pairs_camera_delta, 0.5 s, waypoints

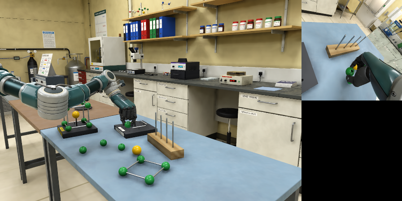R -104 103 1082, 2 98 20, 87 8 -49, 13, tips 15 28 124, 16 67 125, 6 44 64, -9 40 58, -21 40 52. Base. Camera 421, -2 -98 -20

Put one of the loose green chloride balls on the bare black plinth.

position x=+16 y=-54 z=+112 rotation rx=-0.1 ry=-9.0 rz=-1.8 grip=-13 thumb thumb_x=+2 thumb_y=+15 thumb_z=-4 index index_x=+2 index_y=-14 index_z=-4 middle middle_x=+0 middle_y=+1 middle_z=-2 ring ring_x=-1 ring_y=+1 ring_z=-1 little little_x=+0 little_y=+2 little_z=-2
